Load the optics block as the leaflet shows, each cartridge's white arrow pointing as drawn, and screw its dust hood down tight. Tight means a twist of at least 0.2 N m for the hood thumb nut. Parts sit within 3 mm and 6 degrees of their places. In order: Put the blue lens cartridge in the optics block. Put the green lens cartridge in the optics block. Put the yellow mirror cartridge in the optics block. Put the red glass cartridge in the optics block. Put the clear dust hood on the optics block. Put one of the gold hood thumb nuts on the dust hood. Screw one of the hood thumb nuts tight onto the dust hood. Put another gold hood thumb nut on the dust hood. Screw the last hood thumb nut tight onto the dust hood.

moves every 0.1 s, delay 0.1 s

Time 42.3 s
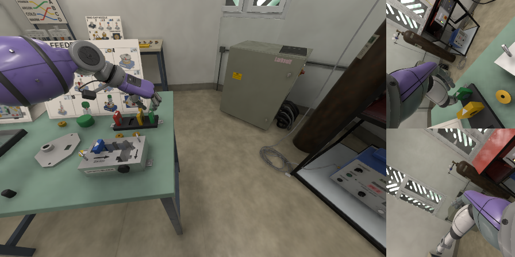C543 R565463322460495592591511540096t515488623i521606624m504606625r487607622e619487229 L459567353495593537401500488021t515471625i523435626m506435625r490460566e403519271 E493543

L500515501
L500516500501500500500
L500511500
L500506500
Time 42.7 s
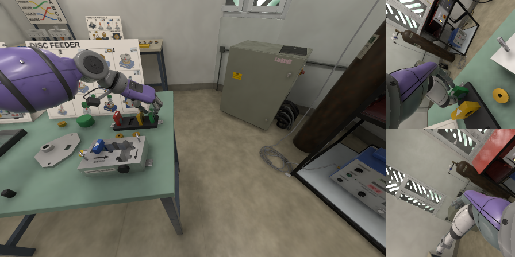C543 R565463322460495592591511540096t515488623i521606624m504606625r487607622e619487229 L459572353495592538401500488021t515471625i523435626m506435625r490460566e403522271 E493543

L500502500
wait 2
Lt500494500i500506500m500505500
hold
Lt500494500i500506500m500505500
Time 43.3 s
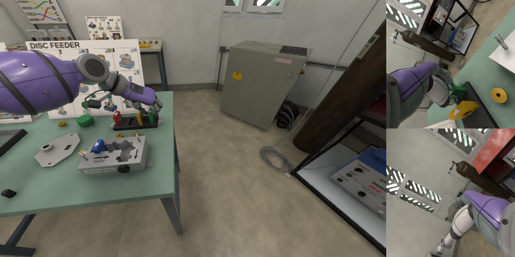C543 R565463322460495592591511540096t515488623i521606624m504606625r487607622e619487229 L459573353495592538401500488020t515470625i523436626m506436625r490460566e403523271 E493543

Lt500495500i500506500m500505500
Lt500499499i500501499m500505500
Lt500498499i500503499m500501500
L500501500t500492497i499504498m500501498r500500499
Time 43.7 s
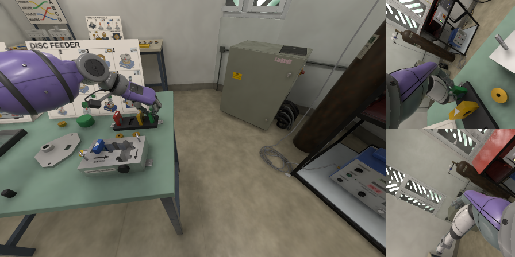C543 R565463322460495592591511540096t515488623i521606624m504606625r487607622e619487229 L459573353495592538401500488010t515466625i524442626m506442626r490460566e402523271 E493543

Lt501486496i499507498m500503498r500500497
Lt501483494i499508497m500506497
Lt501484495r500500497
Li498509497r500500497
